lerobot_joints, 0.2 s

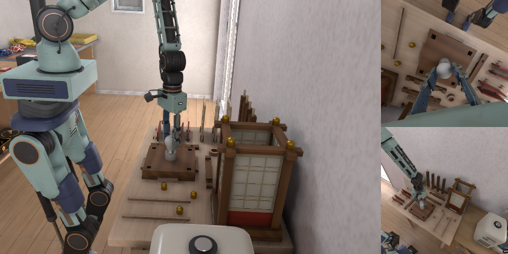R joints -24 50 -34 124 67 27 78, 408 -37 112, -1 0 -100, -62 78 0, 44. Torso joints 431. Base. Camera 473 -1001 601, 0 91 -41, 100 2 4
{"j1.pos": -24.5, "j2.pos": 49.8, "j3.pos": -33.8, "j4.pos": 124.2, "j5.pos": 66.7, "j6.pos": 27.5, "j7.pos": 78.4, "grip.pos": 32, "t1.pos": 430.7, "forward.pos": 0.0, "left.pos": 0.0, "turn_left.pos": 0.0}

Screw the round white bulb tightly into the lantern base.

{"j1.pos": -24.5, "j2.pos": 49.9, "j3.pos": -33.7, "j4.pos": 124.2, "j5.pos": 66.8, "j6.pos": 27.4, "j7.pos": 78.3, "grip.pos": 41, "t1.pos": 430.7, "forward.pos": -0.1, "left.pos": 0.0, "turn_left.pos": 0.0}
